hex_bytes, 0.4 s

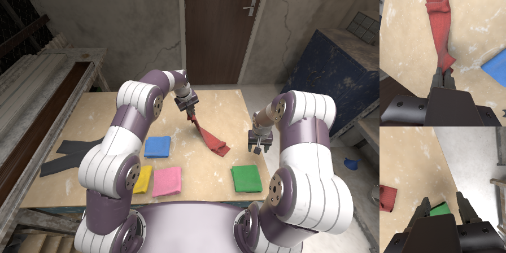R 325 681 396, 22 98 -1, 96 -22 -20, 60. L 8 594 550, 23 97 11, -87 26 -42, 7. Base. Head 0 52. Camera 1593, 0 79 62, 100 0 0

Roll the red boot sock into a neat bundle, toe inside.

8128396FB8008008005BF8007B4703800800800ED5800800800800800
